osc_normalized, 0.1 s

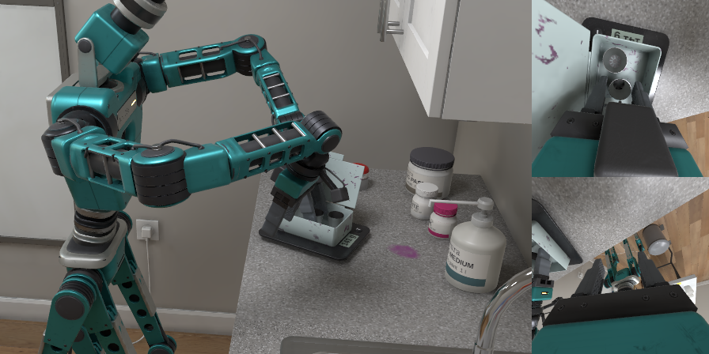R 449 -242 164, -31 14 -94, -41 -91 0, 60. L 526 -11 61, 31 -15 -94, -44 -90 0, 47. Camera 481 -1373 786, -5 90 -43, 100 7 3

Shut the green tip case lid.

[0.000, 0.000, 0.000, 0.000, 0.000, 0.000, -0.27, 0.000, 0.000, 0.000, 0.000, 0.000, 0.000, 0.01]
